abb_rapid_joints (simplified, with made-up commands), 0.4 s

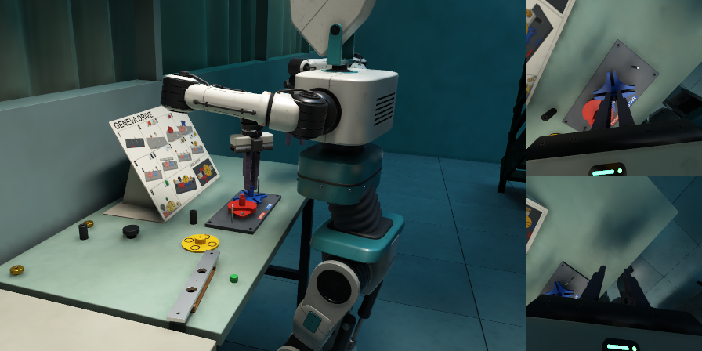R joints 113 60 -98 137 -73 90 -59, 299 -212 167, 0 0 -100, -71 -71 0, 42. L joints 98 24 -102 124 91 -79 67, 314 56 74, 0 0 -100, -52 -85 0, 13. Torso joints 381. Base. Camera -387 1173 541, 48 -82 -31, -86 -51 3
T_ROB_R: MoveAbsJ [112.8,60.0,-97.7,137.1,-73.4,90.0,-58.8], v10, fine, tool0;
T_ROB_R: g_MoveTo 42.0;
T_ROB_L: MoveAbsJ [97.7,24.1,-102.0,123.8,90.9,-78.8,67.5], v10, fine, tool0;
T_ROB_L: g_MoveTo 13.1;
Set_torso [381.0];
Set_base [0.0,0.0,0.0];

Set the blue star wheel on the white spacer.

T_ROB_L: g_MoveTo 25.1;
Set_base [-0.1,0.0,0.0];
